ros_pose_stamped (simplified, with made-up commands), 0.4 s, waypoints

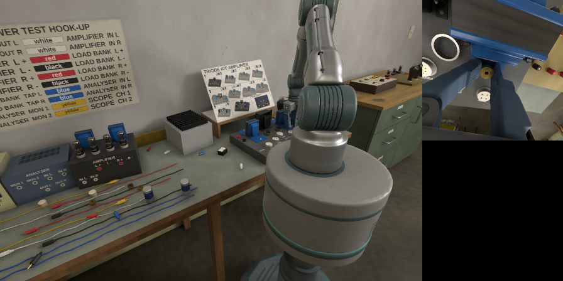R 300 -488 55, -1 -6 -100, -29 -95 7, 23. Base. Camera -122 610 589, 61 -62 -49, -74 -67 -7
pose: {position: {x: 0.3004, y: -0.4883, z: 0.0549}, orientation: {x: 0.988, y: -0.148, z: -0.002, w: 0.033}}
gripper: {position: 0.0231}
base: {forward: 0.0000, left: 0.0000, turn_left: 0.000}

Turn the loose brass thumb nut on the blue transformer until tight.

pose: {position: {x: 0.2985, y: -0.4861, z: 0.0554}, orientation: {x: 0.965, y: -0.258, z: -0.005, w: 0.036}}
gripper: {position: 0.0123}
